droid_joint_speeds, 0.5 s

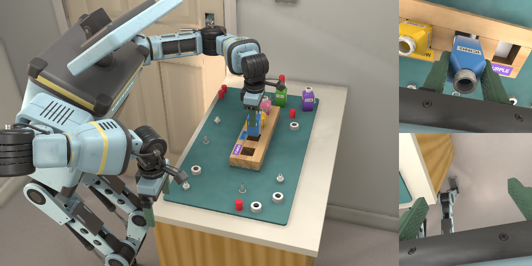R joints 7 126 24 129 115 -68 49, 385 -314 181, 0 0 -100, 0 -100 0, 110. L joints 115 35 -80 92 87 -98 52, 552 184 134, 0 0 -100, -6 -100 0, 41. Torso joints 381. Base. Camera 775 -1111 1074, -25 76 -60, 96 27 -6

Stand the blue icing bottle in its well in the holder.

[0.00, 0.00, 0.00, 0.00, 0.00, 0.00, 0.00, 0.00, -0.11, 0.01, -0.03, 0.01, -0.09, 0.09, -0.01, 0.65, 0.000, 0.000, 0.000, 0.000]
